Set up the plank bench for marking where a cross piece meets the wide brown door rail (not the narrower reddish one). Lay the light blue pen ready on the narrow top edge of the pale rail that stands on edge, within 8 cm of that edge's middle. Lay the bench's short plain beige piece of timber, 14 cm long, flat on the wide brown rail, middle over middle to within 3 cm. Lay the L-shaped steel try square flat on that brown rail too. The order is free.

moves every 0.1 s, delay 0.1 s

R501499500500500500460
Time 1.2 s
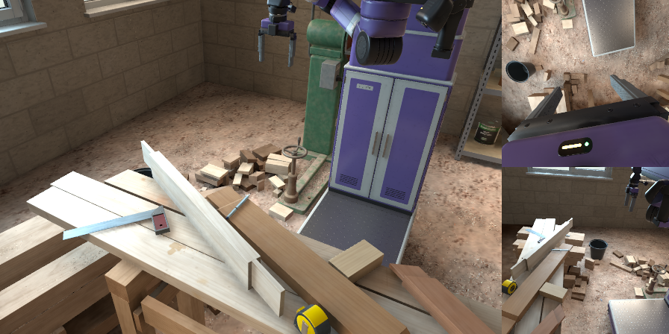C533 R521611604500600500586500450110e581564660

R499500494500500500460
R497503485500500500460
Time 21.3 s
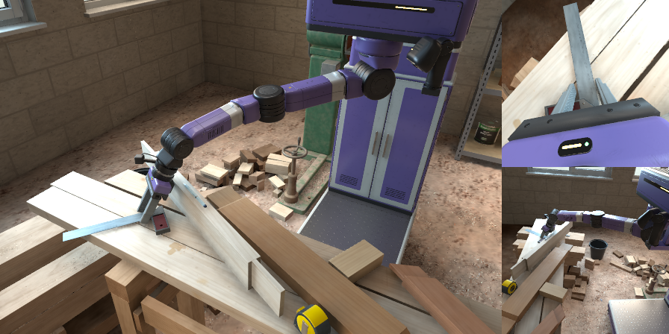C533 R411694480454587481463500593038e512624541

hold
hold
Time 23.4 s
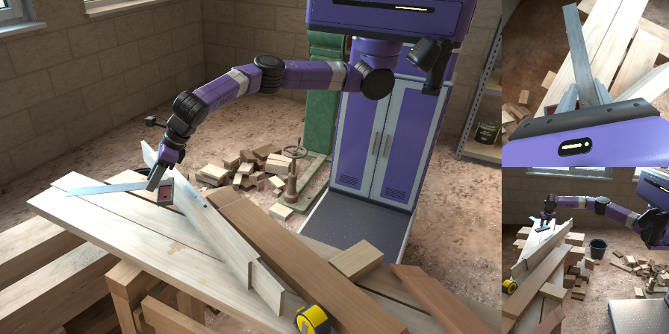C533 R427662477450586497494500600038e510599550

R556499490500517499500e503489493
R555498490500517499500e504492488
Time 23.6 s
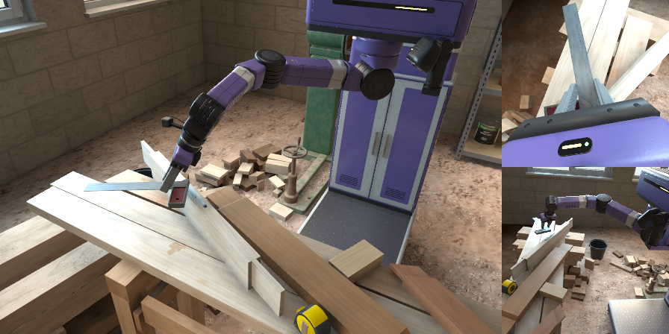C533 R439661475449586503506500600038e511597549

R556499489500517499500e506492485
R556499489500517499500e507493480
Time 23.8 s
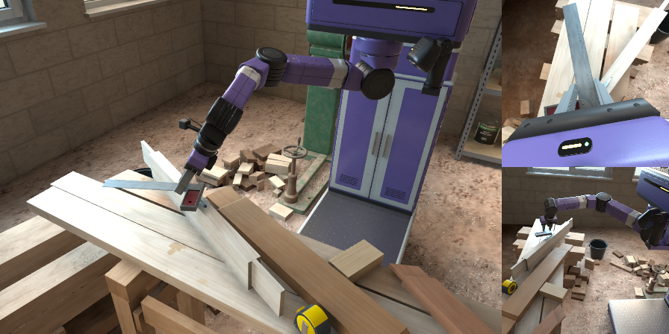C533 R451661473451586510519500598038e512595546

R556498489500518499500
R557499489500518499500
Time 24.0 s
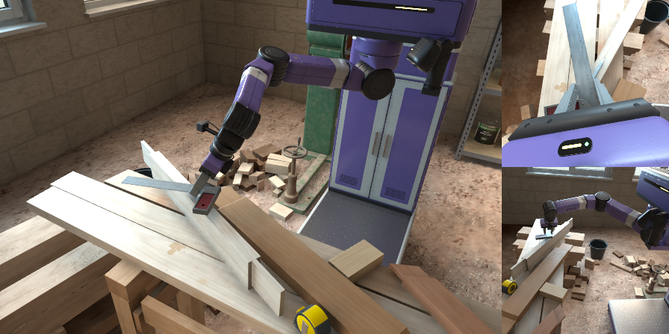C533 R462661470452586516532500595038e513594541

R557499489500517500500
R557499489499517500500e510500474
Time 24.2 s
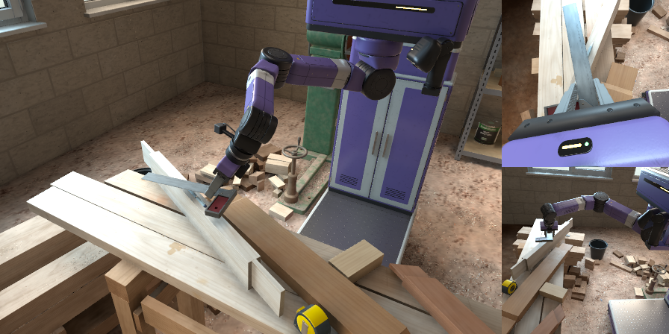C533 R474661468455586522544500590038e515594536

R557499489499517499500e512498473
R556500489500517499500e516492471
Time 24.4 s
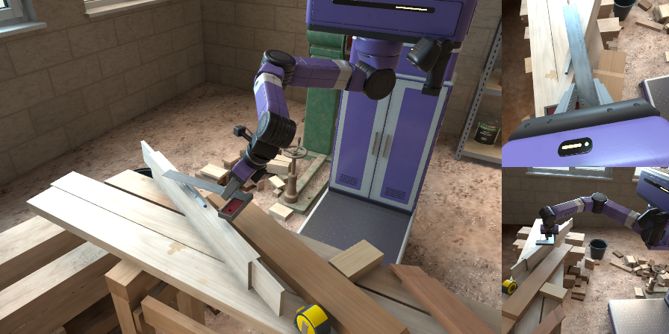C533 R486661465458586527555501583038e518594530

R554507490500517499500e517494470
R548515491500516499500e517496472
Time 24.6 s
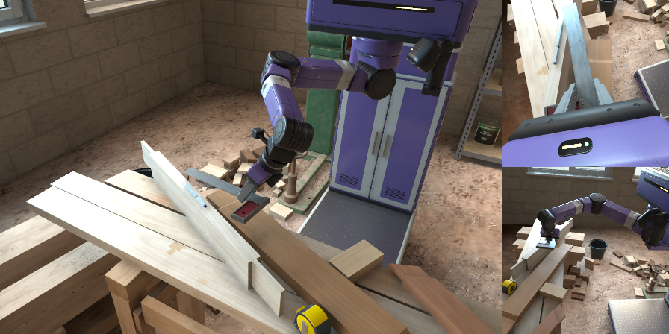C533 R498662463462586533565500576038e521592524

R534528494500514499500e512508477
R521537496499512500500e506520482
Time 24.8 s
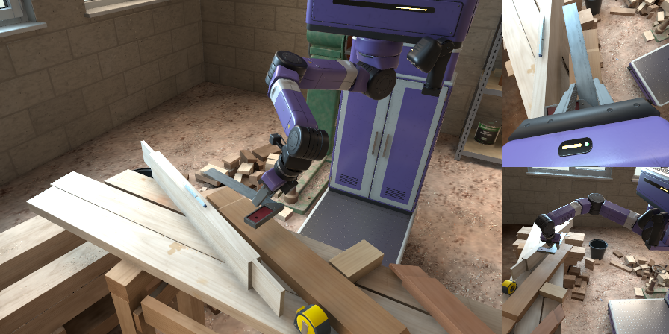C533 R507667461466586537574500567038e524593518

R510535499499507500500
R503523500499503500500
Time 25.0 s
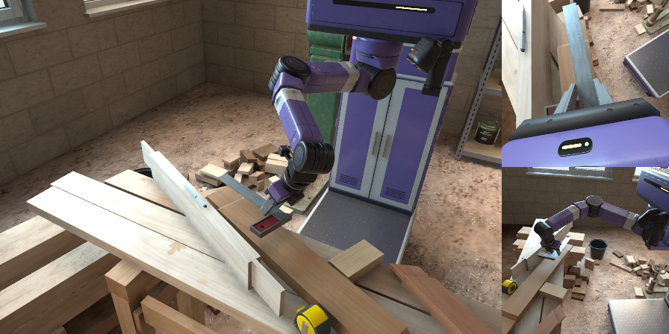C533 R511676461470586540579500561038e525598516

R500510501
R501502500
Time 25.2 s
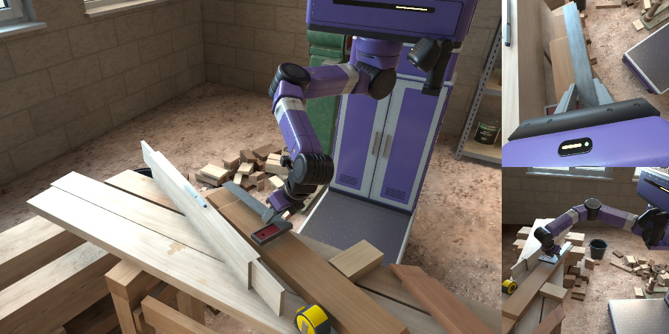C533 R511680461470587540580500560038e524601516

R501498500
hold
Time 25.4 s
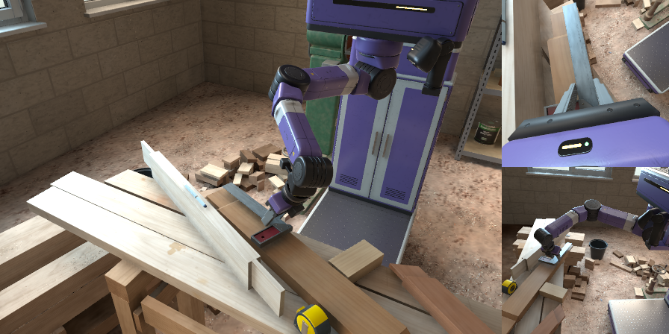C533 R511681461470587540580500560038e524601516

hold
hold
R500501500
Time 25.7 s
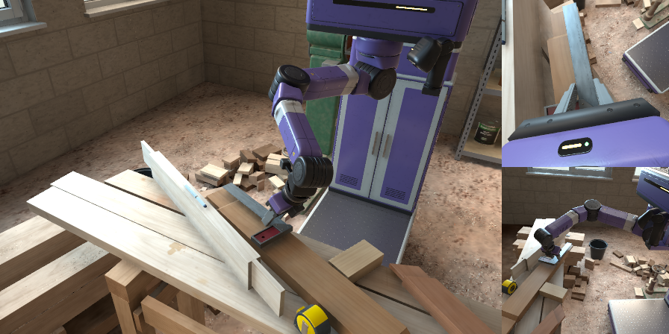C533 R511681461470587540580500560038e524601516

R500505500
R500507501500500501500
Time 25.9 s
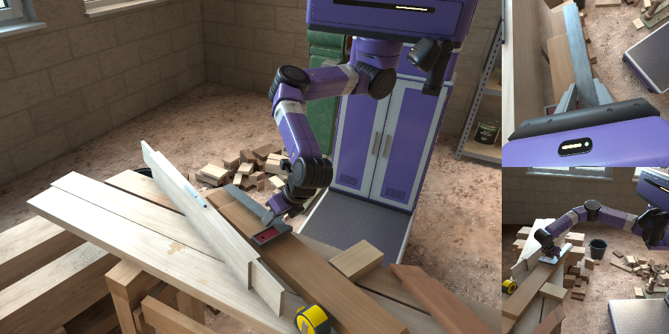C533 R511682461470587540580499560038e524602516

R500507501500500501517
R501504500
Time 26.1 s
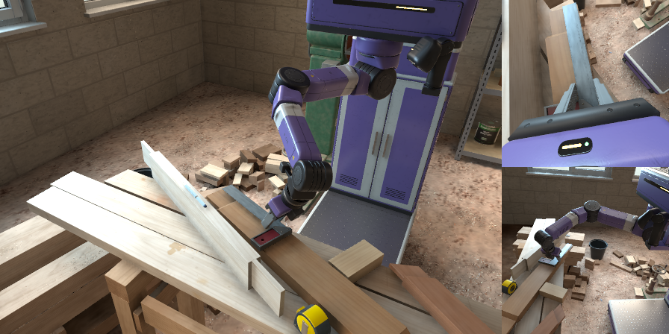C533 R511684461470586541580500560038e524603515

hold
hold
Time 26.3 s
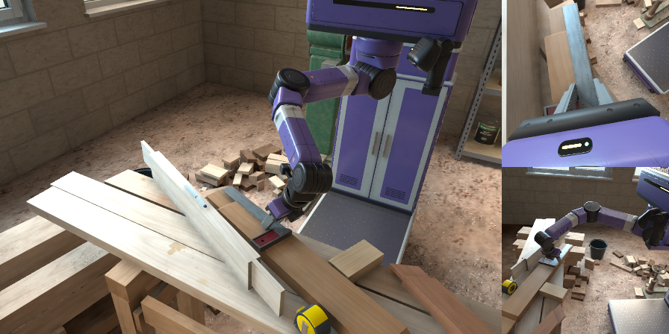C533 R511684461470586540580500560056e524603515

hold
hold
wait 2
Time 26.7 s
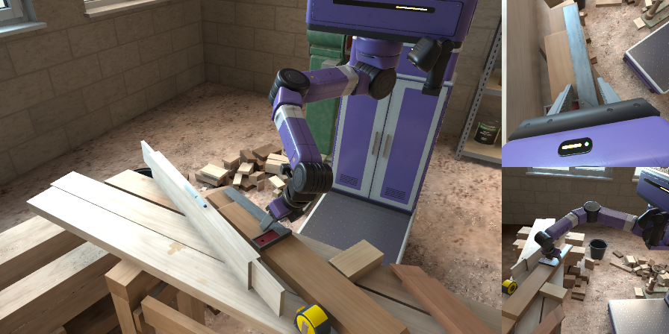C533 R511684461470586540580500560055e524603515

R500489500
R502480499500499499500
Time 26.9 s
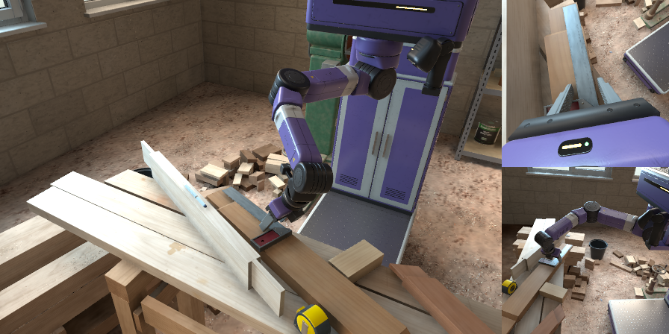C533 R511683461470586540580500560055e524602515

R508478496498494498500e500484503
R515483492497488498540
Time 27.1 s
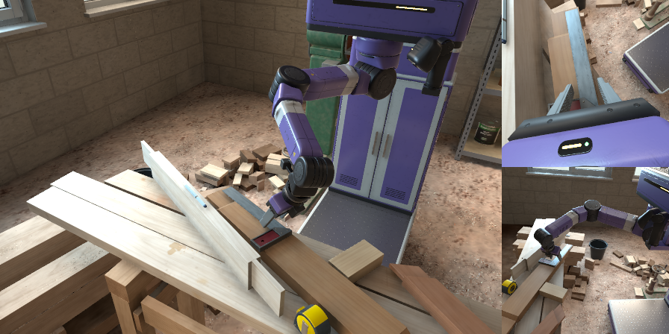C533 R512679460470587538578500563055e524599516

R518488488496484497540
R520493487496482495540
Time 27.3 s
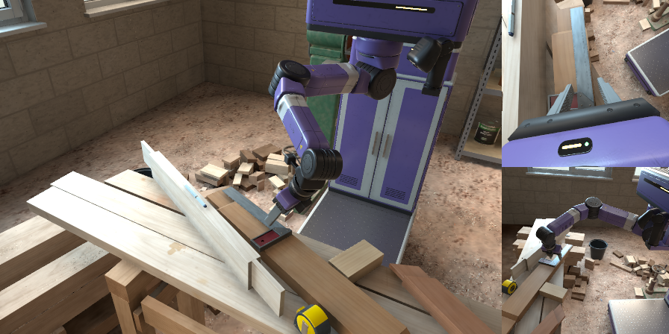C533 R516676457467589532570500572064e524597517

R520496488496482495536
R521498487496482495500
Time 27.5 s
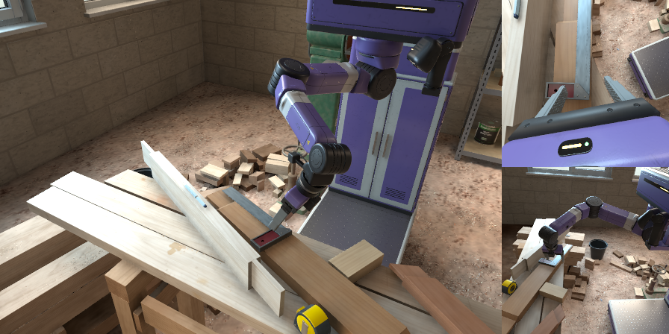C533 R521675454467591524559500581100e523596519

R521499487497482495500e499497503
R521499487497482494500e499498502
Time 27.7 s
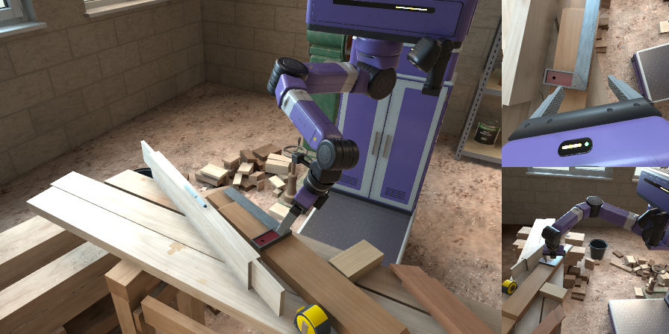C533 R525675451467593518547500588100e523595519

R521499488497483494500e499500501
R521500488498483494500e499502501
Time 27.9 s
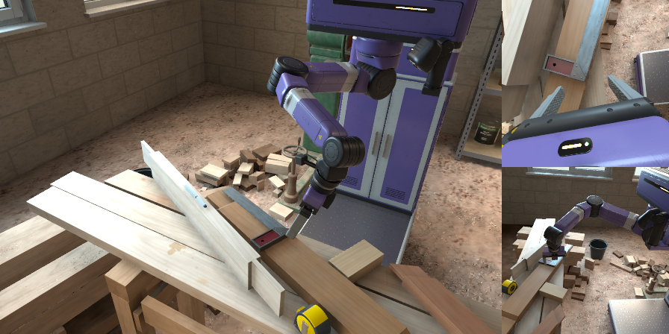C533 R530675448469594511535500594100e523595520

R522499488498482494500e499504500
R522499488499482494500e500503499
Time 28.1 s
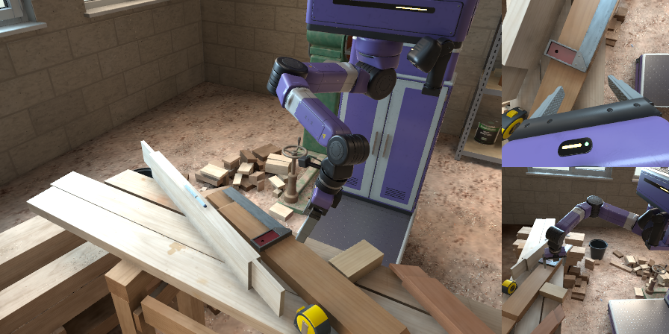C533 R534676445472596506522500598100e523596519

R522499488499482493500e500503499
R523500488499482493500
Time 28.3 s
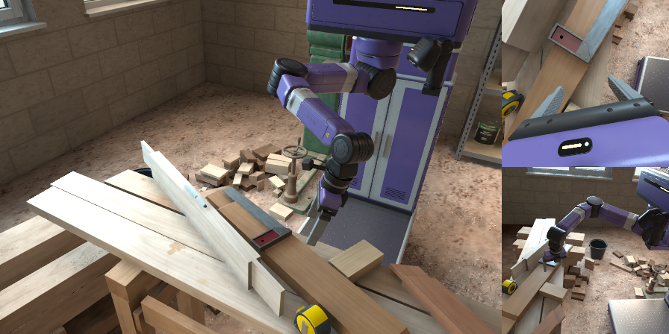C533 R539676442476597502508500600100e523596519

R522499489500482494500
R522499489500482494500
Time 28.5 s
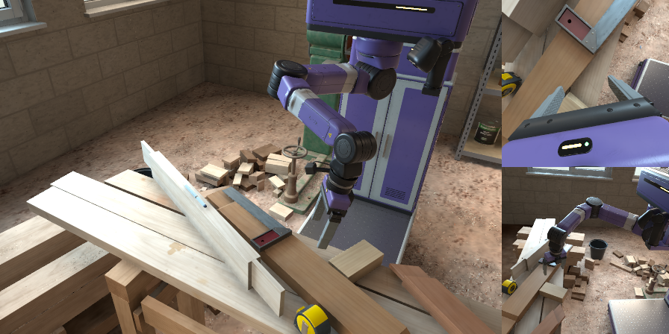C533 R544676440481598499495500600100e523598518

R522499489501482494500
R523499489501482494500
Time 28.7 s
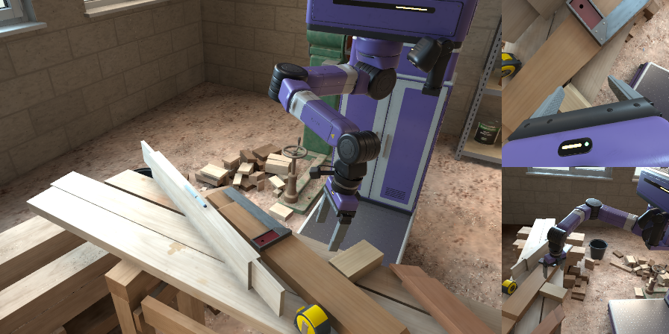C533 R549676437485599497481500598100e524600517

R523499489501482494500e506505490
R522499489502482494500e507503490
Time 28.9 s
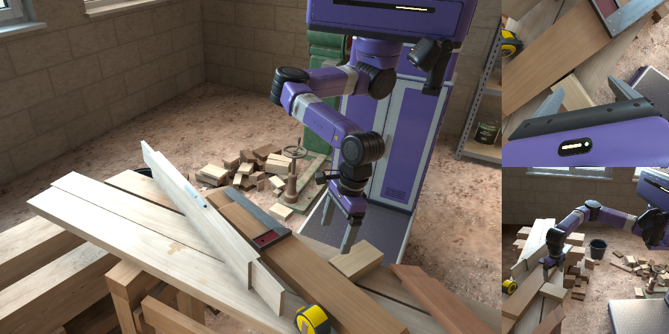C533 R554676435490599497468500595100e525601515

R523499490503482494500
R522499490503483494500
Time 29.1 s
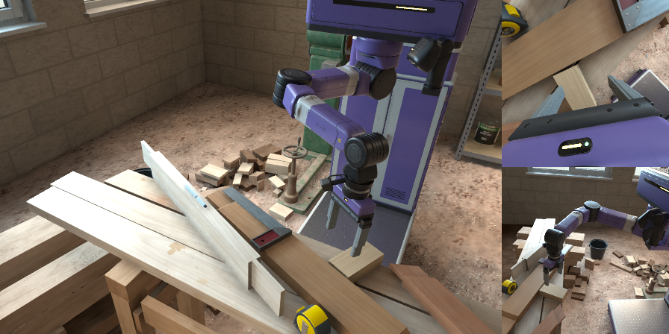C533 R558676432495600498455500589100e527602512

R522500490502487496500
R519500491501492498500
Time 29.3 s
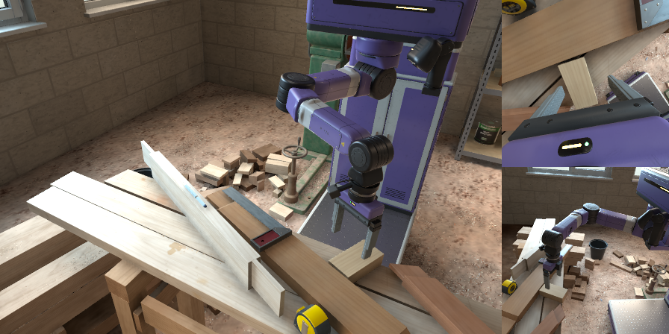C533 R563676430499600500446500584100e530604508

R512500495
R504499499500499499500
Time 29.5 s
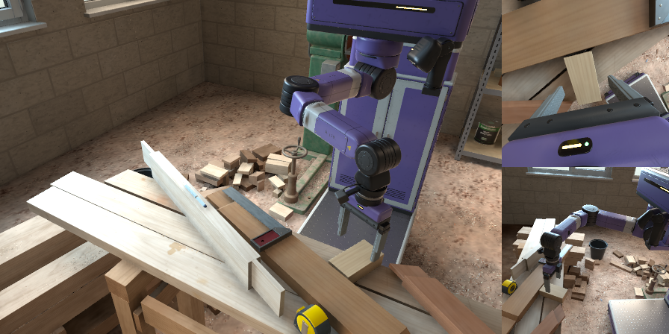C533 R566677428499600500443500582100e531605506

hold
hold
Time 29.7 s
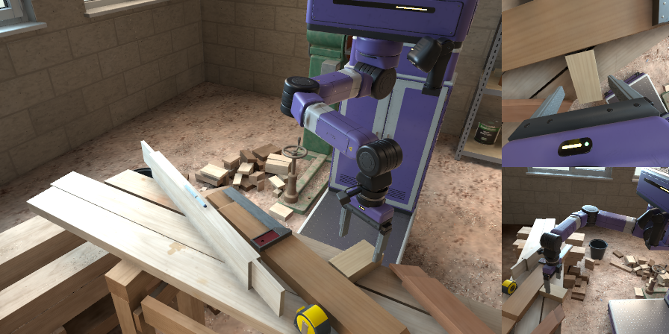C533 R566677428500600500443500582100e531605506

hold
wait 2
R499499502
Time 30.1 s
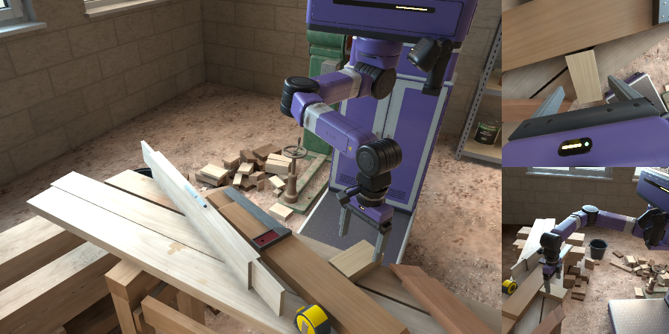C533 R566677428500600500443500582100e531605506

hold
hold
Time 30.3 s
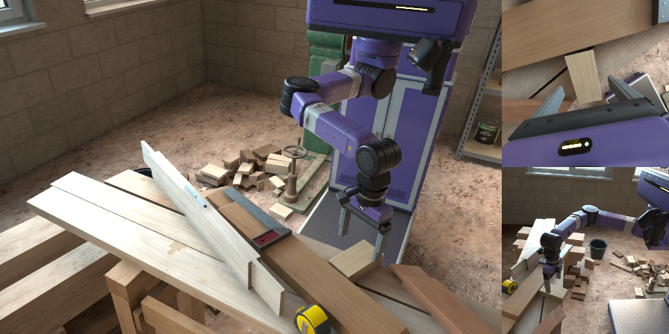C533 R566677429500600500443500582100e531605507

hold
R501507500
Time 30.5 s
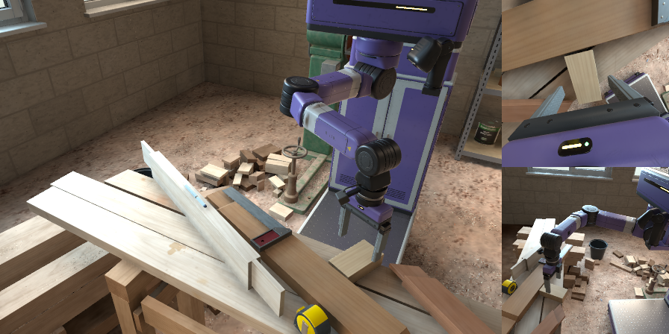C533 R566677429500600500443500582100e531605507

R502516500e501507498
R502525500e501510498
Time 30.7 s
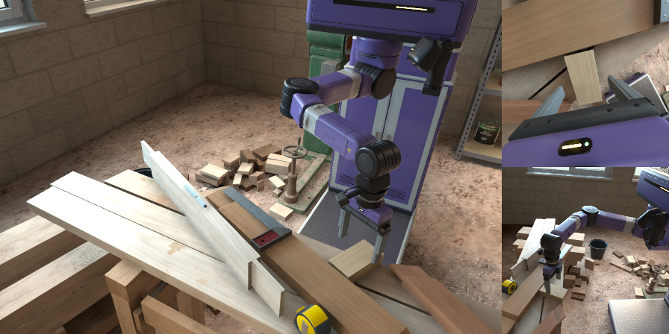C533 R566680429500600500443500582100e531607506

R501529499
R500526500
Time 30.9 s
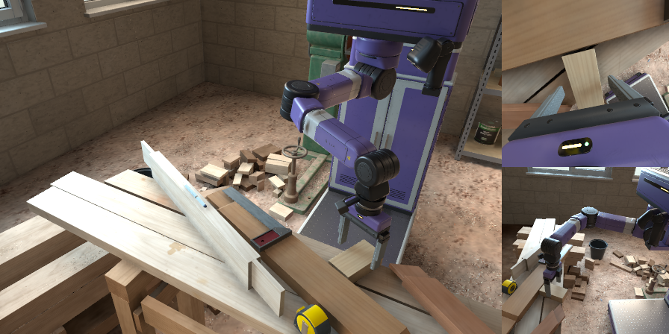C533 R566687428500600500443500582100e531610506

R501517501
R500507500
